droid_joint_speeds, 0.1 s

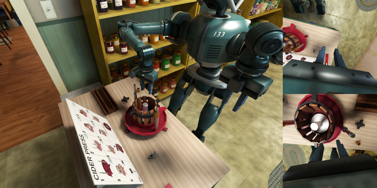R joints 95 35 -95 109 -87 86 -115, 419 -107 943, 0 1 -100, 15 -99 -1, 41. L joints 120 59 -97 109 -69 103 41, 401 268 1095, -1 0 -100, 18 98 0, 28. Torso joints 371. Base. Camera 828 327 1438, -49 -57 -66, -74 67 -4

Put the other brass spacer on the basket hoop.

[0.03, 0.84, -0.37, 0.68, -0.24, -0.29, 0.15, 0.63, 0.07, -0.04, 0.04, -0.07, 0.07, 0.08, 0.00, 0.75, -0.041, 0.000, 0.000, 0.00]
